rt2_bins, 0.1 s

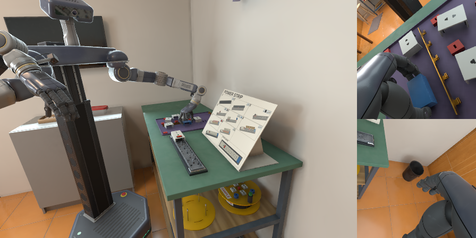R 322 -260 313, 0 0 -100, 98 17 0, 96, tips 15 -12 123, 21 106 124, 4 106 125, -13 107 122, -28 104 102. L 351 494 30, 0 0 -100, 65 76 0, 53, tips 15 -12 124, 24 -80 126, 6 -80 125, -10 -40 66, -21 -39 60. Base. Camera 911 -516 454, -50 80 -33, 86 51 -6

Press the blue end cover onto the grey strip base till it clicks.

0 128 128 128 128 128 128 0 128 128 128 128 128 128 128 128 128 128 128 128 128 128 128 128 128 128 128 128 128 158 129 116 125 128 134 127 128 133 126 128 128 126 128 128 126 128 128 128
